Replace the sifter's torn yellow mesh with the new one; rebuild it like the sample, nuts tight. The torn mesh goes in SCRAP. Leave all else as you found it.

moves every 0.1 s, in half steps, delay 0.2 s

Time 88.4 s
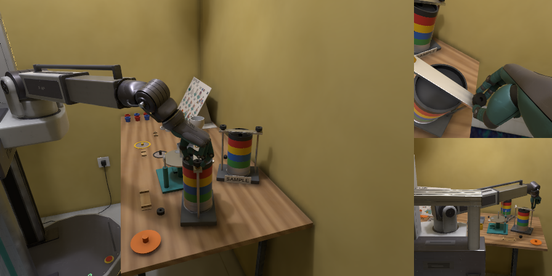C523 R488583409499600499600501510020t516531621i524566623m506565622r492529569l484530560e440535417

R504498501503464500500i500501500m500502500
R503500503501490501500t499500500i500501500
Rt499499500i500502500m500502500
Rt499498499i500503500m500503500
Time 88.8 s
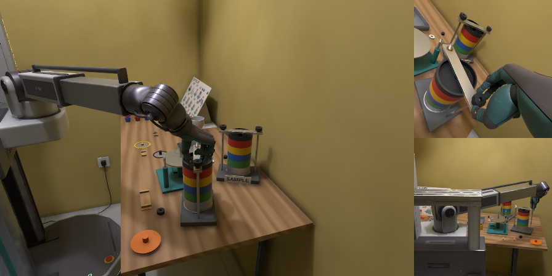C523 R488583409501600500581500559023t517528622i524568623m506566622r492530571l484529562e448535404

R500498503500526500500t499498499i500502500
R500498503500566500500i500501500
R499498504499592501500t499498500m500501500r499500502l500500502
R498500506499600501500t499498501m500501500r499500504l499502506
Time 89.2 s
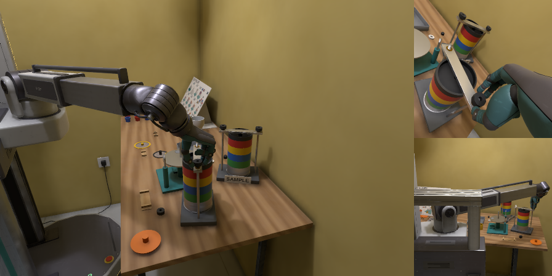C523 R488583408500600500584500554028t516527621i524571623m506569622r492530571l484529562e447535405

R499498504499600499500r499500504l499502506
R499498504499600499500m500501501r500501503
R499498504497600500500r500501503
R500498506497600500500i499502500l500501504
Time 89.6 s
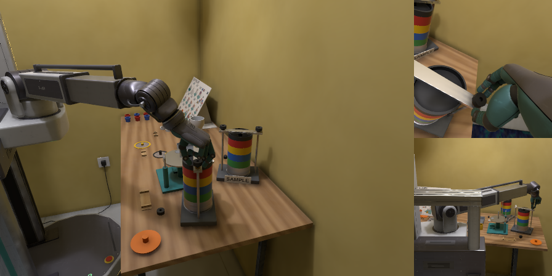C523 R488583409499600501599501486031t515525622i524571623m506570622r491530575l483531566e439535422

R503498505497600500500t500504500i499498500m500497500
R502498504496600502500t500505500i500497500m500494500
R502498504496602502500i500494500
R503498503497602500500t500504500i500497500m500495500
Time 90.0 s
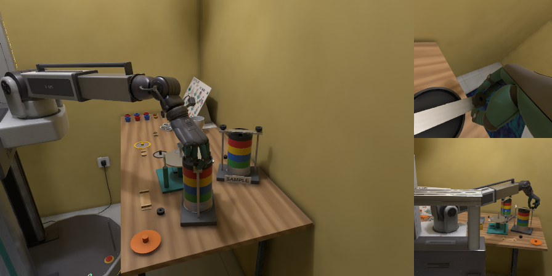C523 R487583409500600502564502423031t515525622i524571623m506570623r491531578l482532570e445535438

R503498503497550500500t500501500
R501498501499468501500t501506498m500496498r500500498l500500499
R500500500500416503500t502513496i499495499m500494497r500499496l501500497
R500500500499402501500t501518493i499492498m500492496l502499496
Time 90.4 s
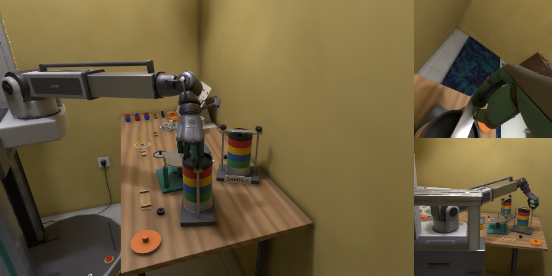C523 R488583409501600500508500400023t515528622i524567623m506565623r491531579l482532570e458535446

R500498500500400500500t500516494r500499496l502499496
R503498500501400499500t500516494i499492498m500491497r500499496l501499496
R503498500501400499500i499491498r500499496l501499496
R503498500501400499500r500499496l501499496
